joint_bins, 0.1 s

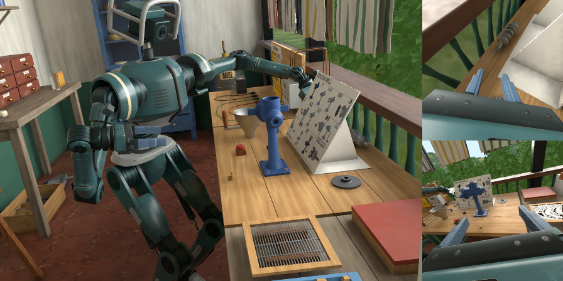R joints 4 31 45 122 -74 89 -36, 380 -324 242, 60 79 -14, 80 -60 1, 110. L joints 64 93 -78 85 -52 35 -62, 493 549 94, 72 -24 -65, -46 -87 -19, 40. Torso joints 325. Base. Camera 1143 -1001 560, -61 72 -33, 78 62 -11

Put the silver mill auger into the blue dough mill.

128 128 128 128 128 128 128 255 126 120 128 118 133 128 107 92 128 128 128 128
